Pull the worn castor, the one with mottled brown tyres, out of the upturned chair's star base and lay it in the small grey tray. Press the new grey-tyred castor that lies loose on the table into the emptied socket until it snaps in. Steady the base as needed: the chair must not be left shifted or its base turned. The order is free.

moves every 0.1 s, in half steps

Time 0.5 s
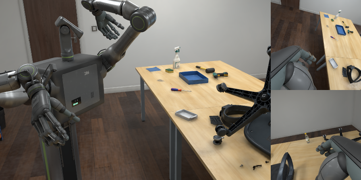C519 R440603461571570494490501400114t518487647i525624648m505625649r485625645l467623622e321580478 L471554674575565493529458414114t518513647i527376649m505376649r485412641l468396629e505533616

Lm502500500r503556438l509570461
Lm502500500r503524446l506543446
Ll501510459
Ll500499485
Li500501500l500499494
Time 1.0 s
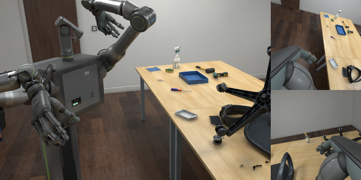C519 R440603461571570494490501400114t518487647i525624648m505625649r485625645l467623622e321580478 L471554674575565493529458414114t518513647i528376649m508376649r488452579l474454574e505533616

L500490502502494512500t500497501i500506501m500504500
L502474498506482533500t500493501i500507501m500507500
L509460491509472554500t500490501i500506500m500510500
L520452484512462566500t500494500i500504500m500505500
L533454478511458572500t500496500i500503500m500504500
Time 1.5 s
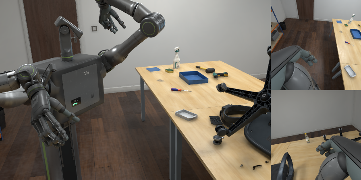C519 R440603461571570494490501400114t518487647i525624648m505625649r485625645l467623622e321580478 L472549673553585509553475419100t518503648i528385649m508385649r488452579l474454571e517541621

L542456473510456574500t500497500l501500499
L552462473508456574500t500489501i500506501m500507500r500500497l501499497
L560468472507454573500t500498500i500501500m500501500r500501500l501500500
L570476471505450573500t500503500r500500501l500500501
R497496504 L579484470505448571500
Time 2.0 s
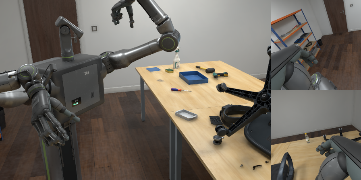C519 R440603461571570494490501400114t518487647i525624648m505625649r485625645l467623622e321580478 L481542666496597524580517442094t518500648i528388650m508388649r488452579l475454571e541564638

L587494471503448569500
L590504472503446567500
L594512474502442565500
L596520476502440563500
L598528479500436561500
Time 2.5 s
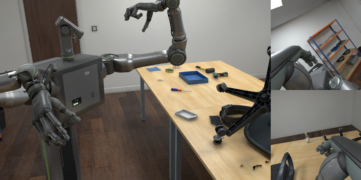C519 R440603461571570494490501400114t518487647i525624648m505625649r485625645l467623622e321581478 L498543659443581514578559477096t518502648i528388649m508387649r488452579l475454571e554590665

L600538479499434556500
L600544477499430552500
L600552477501428551500
L598556475502426547500
L598562473502424543500
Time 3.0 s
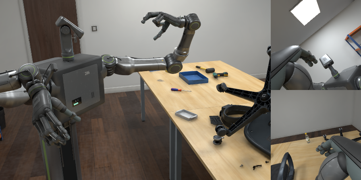C519 R441603462571570494490501400114t518487647i525624648m505625649r485625645l467623622e321581478 L517552651418553478552584512096t518502648i528388649m508387649r488452579l475454571e552612699

L597568470503420537500
L597574466504418533500
L595576464504418529500
L596578460505420527500
L594578458505420523500
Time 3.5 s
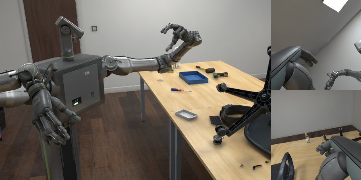C519 R440603462571570494490501400114t518487647i525624648m505625649r485625645l467623622e321581478 L539566641433537435516592536096t518502648i528388649m508387649r488452579l475454571e539621731

L595580456505422521500
L595580456506422519500
L594578460506422519500
L595576464504422519500
L598576473504420519500
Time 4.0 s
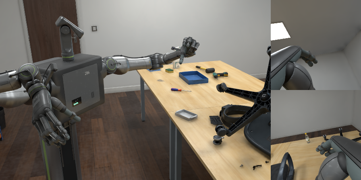C519 R440603462571570494490501400114t518487647i525624648m505625649r485625645l467623622e322581478 L561583631472533410481590539096t518502648i528388649m508387649r488452579l475454571e526622748

L601574483501420520500
L604572493499418522500
L604568510497418524500
L602564523495418524500
L598564539493418523500
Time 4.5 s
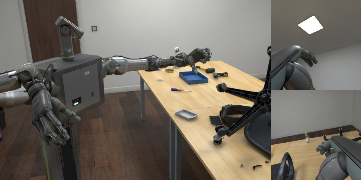C519 R440603462571570494490501400114t518487647i525624648m505625649r485625645l467623622e322581478 L586598631521531407449584517096t518502648i528388649m508387649r488452579l475454571e520626754

L594562553491420525500
L586560566491420525500
L581558575489420525500
L574558582489420525500
L567558587487422524500
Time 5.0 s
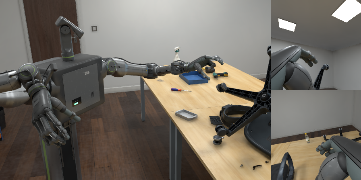C519 R440603462571570494490501400114t518487647i525624648m505625649r485625645l467623622e322581478 L607611646563533430436574478096t518502648i528388649m508387649r488452579l475454571e518639751

L561560591487420524500
L552564594487420524500
L542568592486418526500
L532570591486416526500
L520570581488416529500
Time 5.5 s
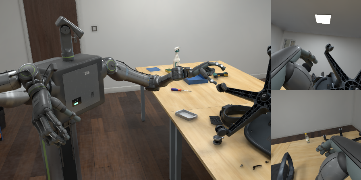C519 R440603462571570493490501400114t518487647i525624648m505625649r485625645l467623622e322581478 L619626668585543470449559438096t518502648i528388649m508387649r488452579l475454571e521657737

L507572570492416529500
L495566552494422528500
L488558533497432526500
L486538516499450520500
L489520505
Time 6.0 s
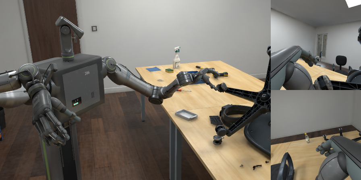C519 R440603462571570494490501400114t518487647i525624648m505625649r485625645l467623622e321581478 L618640680581558510474551418096t518502648i528388649m508387649r488452579l475454571e526671712

L494504499499486504500
hold
hold
L498498500
L502502500i500501500m500502500
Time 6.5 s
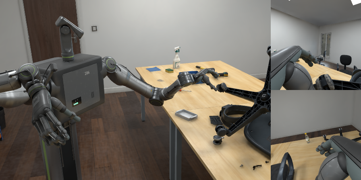C519 R440603462571570494490501400114t518487647i525624648m505625649r485625645l467623622e321581478 L618640680580559513477551417096t518502648i528388649m508387649r488452579l475454571e527672708

L520516503t500497500i500504500m500505500
L539532507m500505500
L553546511t500497500i500504500m500505500
L555550513t500497500i500504500m500505500
L547546514498500500500i500504500m500505500
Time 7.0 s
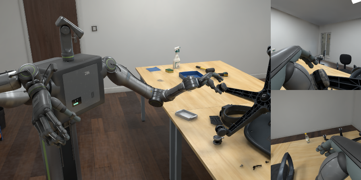C519 R440603462571570494490501400114t518487647i525624648m505625649r485625645l467623622e321581478 L626648681580559513477550417084t518497649i528394649m508396649r488452579l475454571e526673706

L535534513t500497500i500504500m500505500
L519520509i500504500m500505500
Lt500498500i500504500m500505500
Lt500498500i500504500m500505500
Lt500497500i500504500m500505500
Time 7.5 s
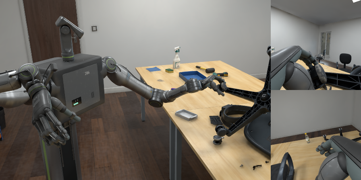C519 R440603462571570494490501400114t518487647i525624648m505625649r485625645l467623622e321581478 L630651682580559513477550417075t518494649i528400649m507403649r488452579l475454571e526674706

Li500504500m500505500
Lt500497500i500505500m500505500
Lt500497500i500505500m500505500
Lt500497500i500505500m500501500
Lt500497500i500505500m500499500
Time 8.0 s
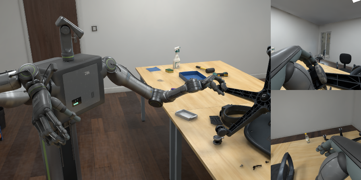C519 R440603462571570494490501400114t518487647i525624648m505625649r485625645l467623622e321581478 L630651682580559513477550417063t518490648i528408649m507408649r488452579l475454571e526674706

Lt500496500i500505500
Lt500496500i500505500
Lt500496500i500506500
Lt500495500i500506500
Lt500495500i500506500
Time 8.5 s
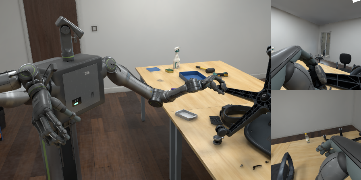C519 R440603462571570494490501400114t518487647i525624648m505625649r485625645l467623622e321581478 L630651682580559513477550417054t518483648i528416650m507407649r488452579l475454571e526674706

Lt500495500i500500499
Lt500491499i500505499m500504499r500500499l500500499
Lt501476495i499512497m500512497r500500497l501500497
Lt503464491i498521495m500518495r500500496
Lt504462489i497522494m499518495l501499497
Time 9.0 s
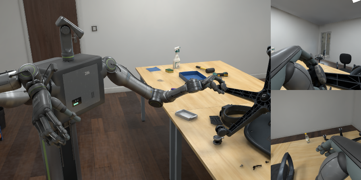C519 R441603462571570494490501400114t518487647i525624648m505625649r485625645l467623622e321581478 L630651682580559513477550417047t518479648i529417649m508410649r488452576l475453568e526674706

Lt504461488i497524493m499520494r500500497l501499497
Lr500500497l501499497
L496498501500502500500r500500497l500500497
L490506497504506503500r500499497l500500497
L483514492508510503500t505461488r500499497
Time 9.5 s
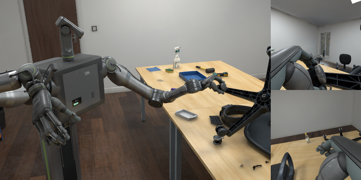C519 R441603462571570494490501400114t518487647i525624648m505625649r485625645l467623622e321581478 L630652682580559513476552418046t517478648i529417649m508411648r489452571l475452564e526674706

L474526484511514506500r500499497l500499497
L466534479515518506500
L461542471519524509500r499499498
L456548466523528511500l500499499
L455552460527532512500
